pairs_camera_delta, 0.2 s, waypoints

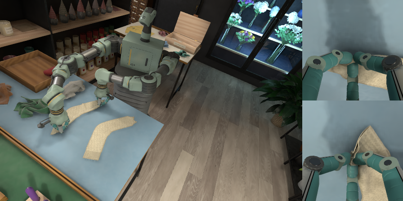R -498 161 928, -21 72 66, -43 -67 60, 3, tips 0 -10 144, 7 4 143, -8 4 144. L -335 21 1132, -21 72 66, -11 65 -75, 3, tips 0 10 144, 8 -4 143, -8 -4 143. Base. Camera 857, 21 -72 -66

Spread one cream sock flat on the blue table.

R: position x=+10 y=-14 z=-16 rotation rx=-0.8 ry=-0.8 rz=-0.2 grip=-1 thumb thumb_x=+0 thumb_y=+14 thumb_z=-8 index index_x=-16 index_y=-10 index_z=-11 middle middle_x=+18 middle_y=-10 middle_z=-12 | L: position x=+10 y=-13 z=-15 rotation rx=+0.0 ry=+0.0 rz=-0.1 grip=-3 thumb thumb_x=+0 thumb_y=-12 thumb_z=-7 index index_x=-17 index_y=+9 index_z=-11 middle middle_x=+16 middle_y=+9 middle_z=-11 | base forward=+0 left=+0 turn_left=+0.0
